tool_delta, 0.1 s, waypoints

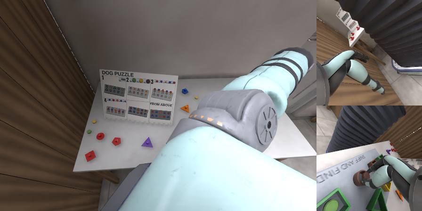R 387 660 299, 0 100 0, -94 1 -34, 9, tips 12 24 104, 13 54 105, 6 38 53. L -242 662 -310, 0 100 0, 5 0 -100, 81, tips 13 10 103, 18 -89 104, 3 -90 105. Base. Head -55 52. Camera 1476, 2 80 60, 100 -2 0

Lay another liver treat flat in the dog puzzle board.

R499500501498500500502t501498500i500501500m500500500 L499501500501501500500 B500500500 E502499
